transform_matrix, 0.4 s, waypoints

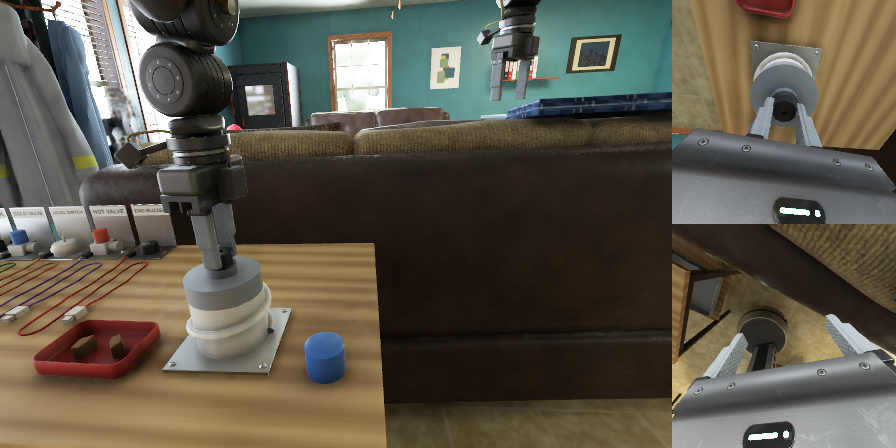R 487 -334 316, 0 0 -100, 0 -100 0, 110. L 519 368 136, 0 0 -100, 62 -79 0, 29. Camera 105 500 311, 74 -59 -33, -64 -77 -5
right matrix: 1.000 -0.001 -0.001 0.487 -0.001 -1.000 -0.001 -0.334 -0.001 0.001 -1.000 0.316; gripper: 0.110
left matrix: 0.787 0.617 0.001 0.519 0.617 -0.787 -0.005 0.368 -0.002 0.004 -1.000 0.136; gripper: 0.029

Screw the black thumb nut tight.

right matrix: 1.000 -0.001 -0.001 0.487 -0.001 -1.000 -0.001 -0.335 -0.001 0.001 -1.000 0.316
left matrix: 0.937 -0.350 0.003 0.519 -0.350 -0.937 0.003 0.369 0.002 -0.004 -1.000 0.135; gripper: 0.000
